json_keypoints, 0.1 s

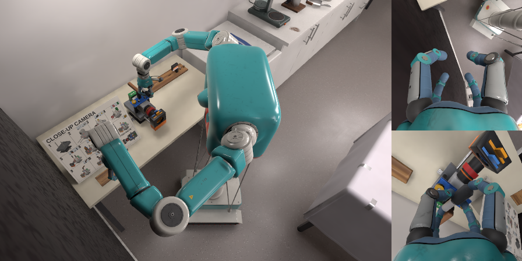R 435 -269 1040, 1 0 -100, 74 68 0, 17, tips 0 -14 122, 35 0 122, 0 16 122, -41 0 122. L 442 300 1261, 0 0 -100, -29 -96 0, 53, tips 0 33 123, 33 0 123, 0 -33 123, -33 0 123. Base. Camera 213 676 2064, -4 -56 -83, -100 1 4
{"right": {"points": [433.9, -268.2, 1159.8, 421.2, -280.9, 1039.7, 448.1, -256.1, 1039.8], "thumb": [0.0, -14.1, 121.8], "index": [35.1, 0.0, 121.6], "middle": [0.0, 15.9, 122.3], "ring": [-41.3, 0.0, 122.3]}, "left": {"points": [442.6, 300.1, 1380.7, 431.3, 265.4, 1260.7, 452.9, 335.2, 1260.8], "thumb": [0.0, 33.1, 122.9], "index": [32.7, 0.0, 122.8], "middle": [0.0, -33.4, 123.2], "ring": [-33.0, 0.0, 122.8]}, "base": [0.0, 0.0, 0.000]}

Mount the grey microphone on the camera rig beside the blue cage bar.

{"right": {"points": [432.8, -267.5, 1155.4, 426.6, -275.9, 1035.4, 441.9, -261.2, 1035.4], "thumb": [0.0, 13.5, 101.2], "index": [-7.4, 0.0, 99.1], "middle": [0.0, -22.6, 87.8], "ring": [4.3, 0.0, 100.7]}, "left": {"points": [442.5, 300.1, 1380.7, 431.4, 265.4, 1260.7, 452.8, 335.1, 1260.7], "index": [32.3, 0.0, 122.9], "middle": [0.0, -33.3, 123.2], "ring": [-32.9, 0.0, 122.8]}, "base": [-0.3, 0.0, 0.000]}
